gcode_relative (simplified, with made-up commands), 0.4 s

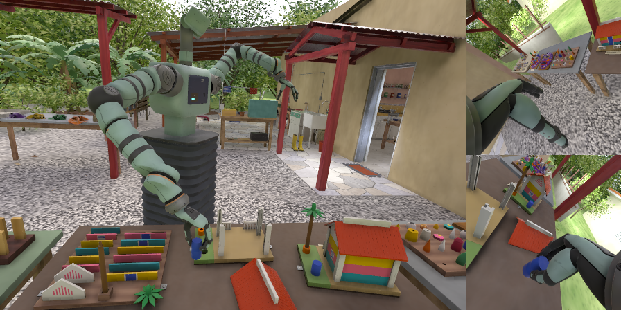R 396 -542 858, 0 0 -100, 99 11 0, 23, tips 12 21 104, 18 56 106, 3 56 105. L 435 353 1231, 0 0 -100, -100 0 0, 81, tips 13 10 103, 18 -89 104, 3 -90 105. Base. Camera 679 -1042 1280, -35 90 -27, 92 38 6

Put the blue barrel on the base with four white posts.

T1 G91 G1 X-2.4 Y44.6 Z9.5 A-0.2 B0.2 C16.7 S7.8
T2 G91 G1 X0.2 Y0.1 Z-0.1
